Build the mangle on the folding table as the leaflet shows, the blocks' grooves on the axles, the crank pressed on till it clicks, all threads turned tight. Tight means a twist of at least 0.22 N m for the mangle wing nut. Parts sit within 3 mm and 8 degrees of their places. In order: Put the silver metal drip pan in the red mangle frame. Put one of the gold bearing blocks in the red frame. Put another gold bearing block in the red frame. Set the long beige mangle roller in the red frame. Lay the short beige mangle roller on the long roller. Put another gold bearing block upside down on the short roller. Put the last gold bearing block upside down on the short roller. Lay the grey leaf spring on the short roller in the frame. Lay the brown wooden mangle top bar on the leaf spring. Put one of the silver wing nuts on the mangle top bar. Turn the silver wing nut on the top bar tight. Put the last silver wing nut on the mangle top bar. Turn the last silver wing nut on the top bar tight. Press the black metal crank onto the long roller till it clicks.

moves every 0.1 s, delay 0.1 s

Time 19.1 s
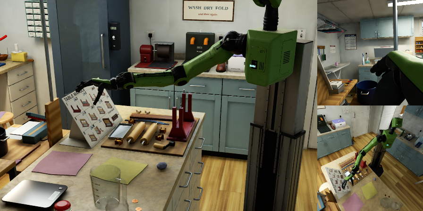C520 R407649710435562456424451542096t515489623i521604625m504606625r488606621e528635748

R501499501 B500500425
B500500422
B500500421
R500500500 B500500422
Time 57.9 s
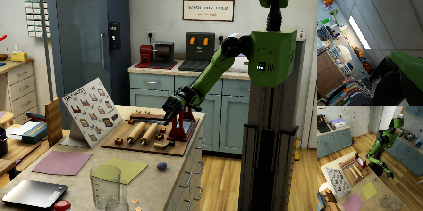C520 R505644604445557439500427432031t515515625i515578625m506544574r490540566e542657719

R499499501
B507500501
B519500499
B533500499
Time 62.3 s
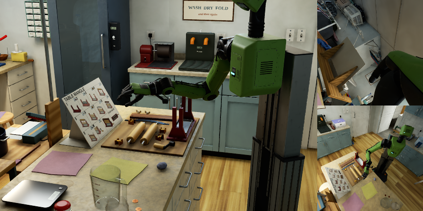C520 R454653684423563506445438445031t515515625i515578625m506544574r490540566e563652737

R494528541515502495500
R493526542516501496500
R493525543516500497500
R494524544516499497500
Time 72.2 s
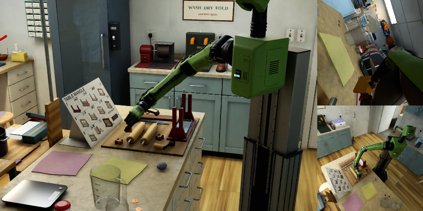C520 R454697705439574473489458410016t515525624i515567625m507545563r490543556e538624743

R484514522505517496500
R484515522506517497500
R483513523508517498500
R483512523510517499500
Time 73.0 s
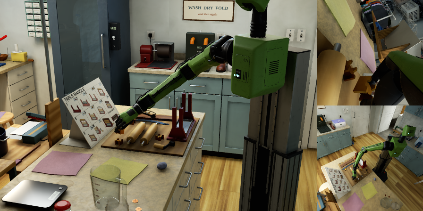C520 R441707726442579520446481418016t515525624i515567625m507545563r490543556e538628741

R495505523512512499500
R499505522510510498500
R501504518508508498500
R502503513506506498500
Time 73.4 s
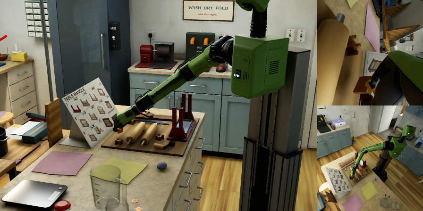C520 R439709737449576541433495426016t513525624i515567625m507545563r490543556e537629740

R502502506503503499500
hold
hold
hold
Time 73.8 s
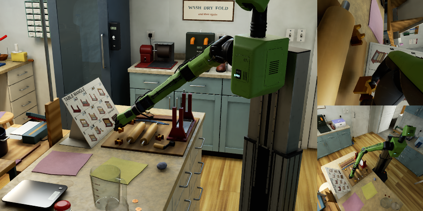C520 R440710739451574546430498429016t513525624i515568625m507545563r490543556e537629740

hold
hold
R500499499
hold
Rt504526492
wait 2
B500500505
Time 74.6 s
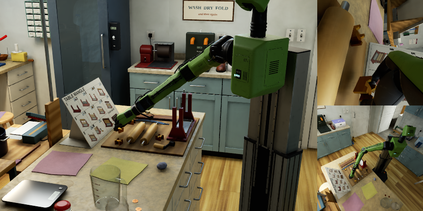C520 R440710739451574546430498429016t514525624i515567625m507545563r490543556e537629740

B500500518
R499499499 B500500533
R499499497 B500500538
B500500529
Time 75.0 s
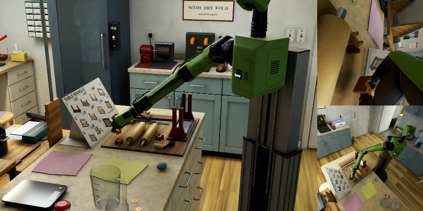C520 R434710729448574543435498424016t515525624i515567625m507545563r490543556e531629734

R501500500
hold
hold
hold
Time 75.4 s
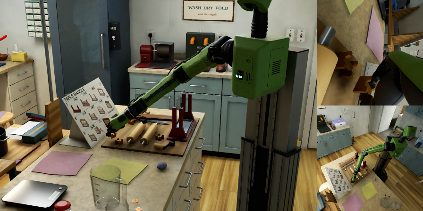C520 R432710722447574541437498422016t515525624i515567625m507545563r490543556e529629733

hold
hold
R503501506499501499500
R506503512499502498500
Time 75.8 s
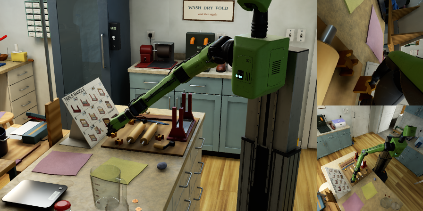C520 R432710722447575541437498422016t515525624i515567625m507545563r490543556e529629733

R507504515499502498500
R507504515499503498500
R507504514498503498500
R507504514498503498500
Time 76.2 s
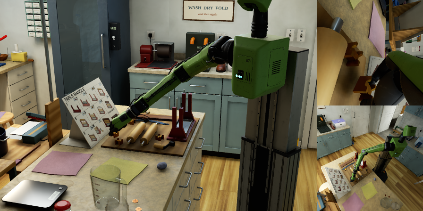C520 R435712729451577541434499425016t515525624i515567625m507545563r490543556e530628734

R507503515499503498500
R507503515499503498500
R507504514499503498500
R507504514499503498500
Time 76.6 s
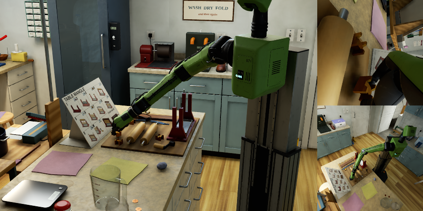C520 R438714735455579541431499428016t515525624i515567625m507545563r490543556e530627735

R506504512499503499500
R504504508499503499500
hold
R501501501
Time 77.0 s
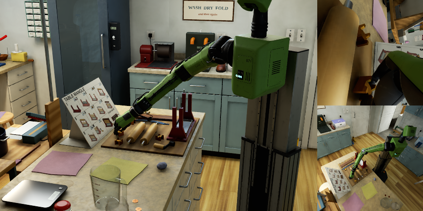C520 R440716739459581542428499431016t515525624i515567625m507545563r490543556e531628735

hold
hold
Rt501521494i503480493
Rt500508498i501492498
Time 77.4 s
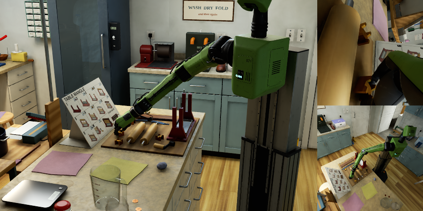C520 R440716739459581542428499431016t515525624i515568625m507545563r490543556e531628735

Rt500499500i500501500
Rt500498500i500502500
Rt500497500i500503500
Rt500496500i500504500
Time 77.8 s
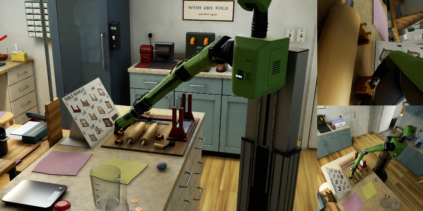C520 R440716739459581542428499431020t514522624i514570625m507545563r490543556e531628735

Rt500493500i500507500m500499505r500498504
Rt501495500m500499506r500499505
Rm500500507r500499505
Rm500500506r500499506
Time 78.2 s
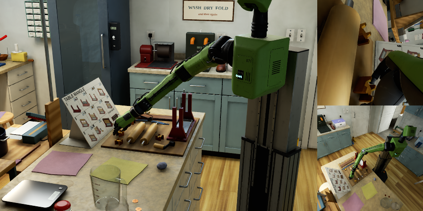C520 R440716739459581542428499431029t515516624i514577625m507544568r490542560e531628735

Rm500500505
Rr500499504
Rm500500502
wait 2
R502495498501500499500
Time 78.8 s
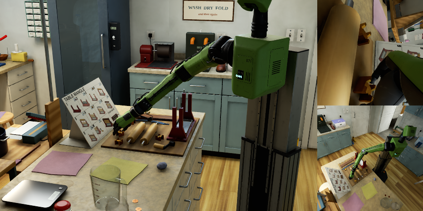C520 R440716739459581542428499431029t515516624i514577625m507544574r490541565e531628735

R503491495502500497500
R505488493503500496500
R506488493503500496500
R502489497502503497500
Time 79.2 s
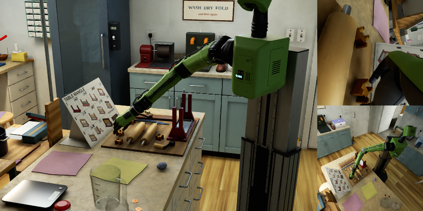C520 R442712738462581545428505431029t515516624i514577625m507544574r490541566e529620738

R498490501501506499500
R493492507499510501500
R491493513497514503500
R491496516496517504500
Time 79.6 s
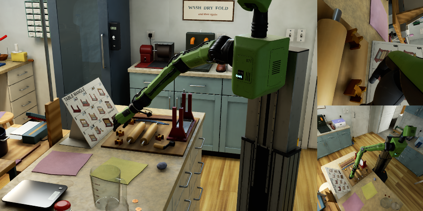C520 R441708739467581549421505439029t515516624i514577625m507544574r490541566e527617738

R493497516495517504500
R493498514494517504500
R493497511494516505500
R492496507493516505500
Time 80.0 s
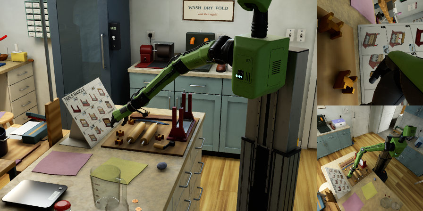C520 R438707746475583549408496460029t515516624i514577625m507544574r490541566e527620737

R490495504491515506500
R488494499489513506500
R487493494488511506500
R488493489487510506500
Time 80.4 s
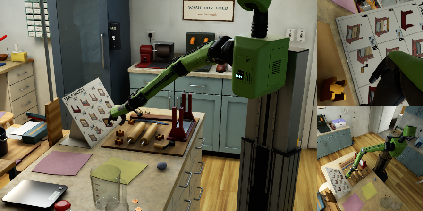C520 R434705746477588542403484482029t515516624i514577625m507544574r490541566e526621736

R489494486485509506500
R491495485485509505500
R493497486485509505500
R495499488487508504500
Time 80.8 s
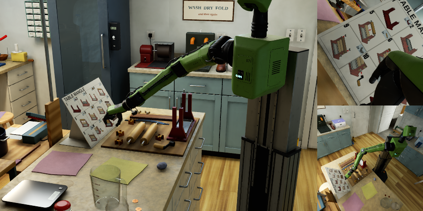C520 R430703740475593526404474500029t515516624i514577625m507544574r490541566e525622735

R498500491489507503500
R499500494491506502500
R500500496494504501500
R500500498497502501500
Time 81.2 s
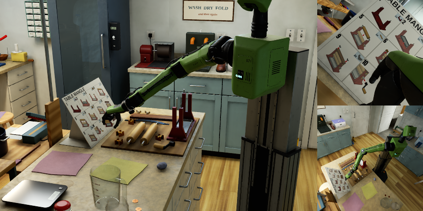C520 R428703736473595514405471514029t515516624i514577625m507544574r490541566e525623734

R500500499
hold
hold
B500500499
B500500489
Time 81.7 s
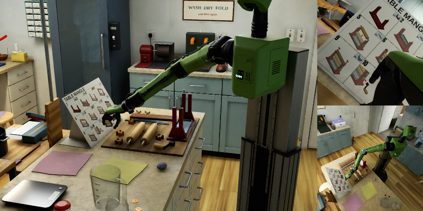C520 R428703736472595513406471515029t515516624i514577625m507544574r490541566e525623734

B500500472
R501500501 B500500455
R501500503 B500500447
B500500450
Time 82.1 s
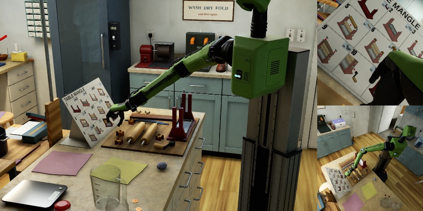C520 R437704752474595516407471523029t515516624i514577625m507544574r490541566e535623743

B500500464
R500499498 B500500483
R499499496
hold
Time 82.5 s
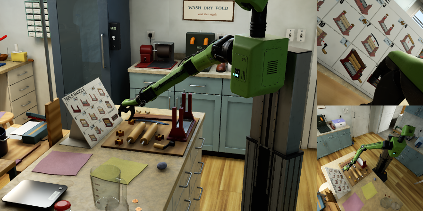C520 R447703767475595517410471532029t515516624i514577625m507544574r490541566e542623748

hold
hold
hold
R498500493496500502500
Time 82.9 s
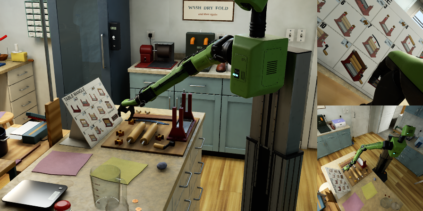C520 R447703766475595518410471531029t515516624i514577625m507544574r490541566e542623747

R496500485492501503500
R496500482488503504500
R497500483485506505500
R499501486483508505500
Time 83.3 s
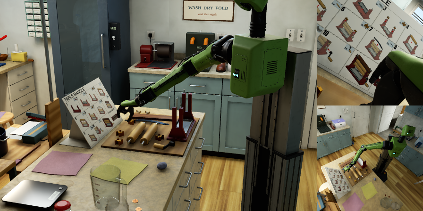C520 R445703760471596506412471538029t515516624i514577625m507544574r490541566e542624747

R500502488483508504500
R501502490484508504500
R502503490484509504500
R503504490483509503500
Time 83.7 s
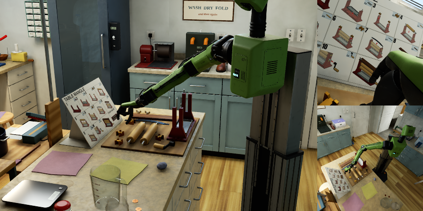C520 R445704755464593487420477555029t515516624i514577625m507544574r490541566e543625747

R503505489483508503500
R504506489483508503500
R506507489483507502500
R508509491484506501500
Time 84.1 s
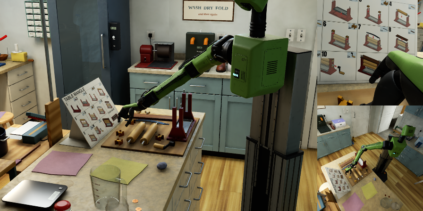C520 R446706749458585469428489569029t515516624i514577625m507544574r490541566e545627746

R509510494486504501500
R506507494490501501500
R503502492493498501500
R501499494496498501500
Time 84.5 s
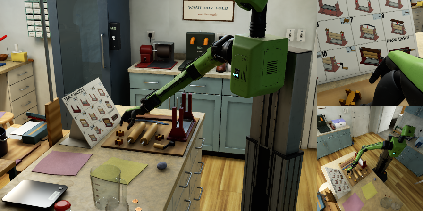C520 R449709746455578456431501572029t515516624i514577625m507544574r490541566e547630746

hold
hold
R500500499
R500501499
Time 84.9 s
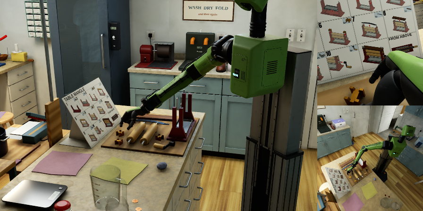C520 R449709745455576454430502571029t515516624i514577625m507544574r490541566e547630746

R497505497499500502500
R494510494498501503500
R493513492498501503500
R492513492498501503500
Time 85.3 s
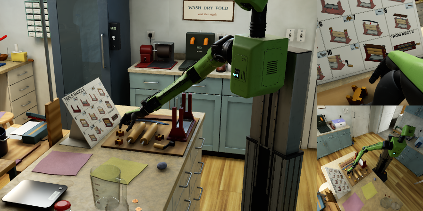C520 R447713742452574452431501572029t515516624i514577625m507544574r490541566e547636742

R492511493498501503500
R493510493499501502500
R496506496
R498502498500500501500
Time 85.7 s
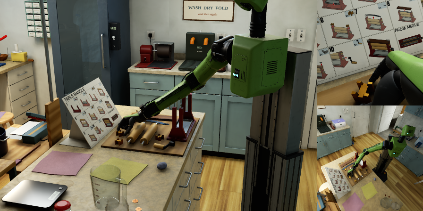C520 R444717740449571452431500573029t515516624i514577625m507544574r490541566e545642736

R500500500
hold
Rt500504500i501496500
Rt500512500i501488500
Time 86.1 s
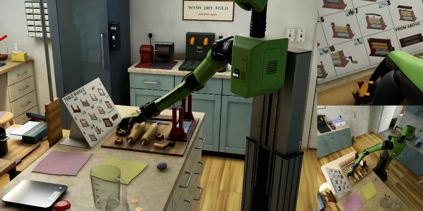C520 R444717740449571451431500573028t515517624i515577625m507544574r490541566e545642736

hold
Rt500511500i500489500
Rt500498500i500498500
Rt500504498i500494498
Rt501512497i502487496m500500497r500500497
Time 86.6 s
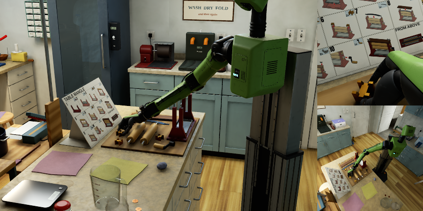C520 R444717740449571452431500573016t515525625i515567626m507544574r490541566e545642736

Rt502519495i503483494
Rm500500497
Rt501519495i502483495m500500497r500500497
Rm500500497
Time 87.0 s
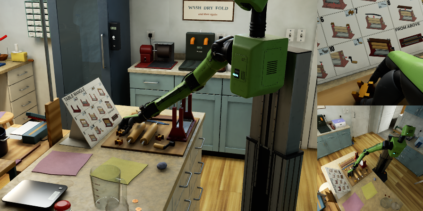C520 R444717740449571452431500573013t515526624i516565625m507544571r490541563e545642736

Rm500500497r500500497
Rt502518495m500500497r500501497
hold
Rm500500497r500501497
hold
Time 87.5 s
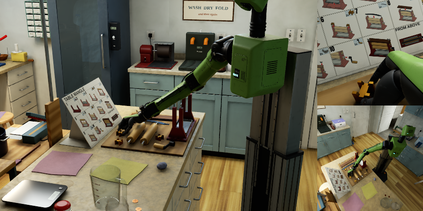C520 R444717740449571452431500573013t515526624i515566625m507544565r490542557e545642736

R500500501m500500497r500501498
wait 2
Rm500501499
hold
R501495500
R500488500500500499500
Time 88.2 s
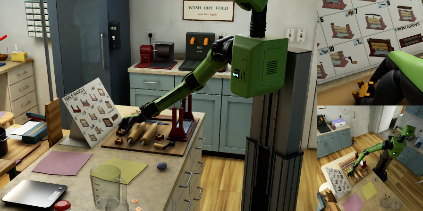C520 R444717740449571452431500573014t515526624i515566625m507545563r490543556e545641736

R498482495499500499500
R494479486499501499500
R490477474
R487474463500501501500
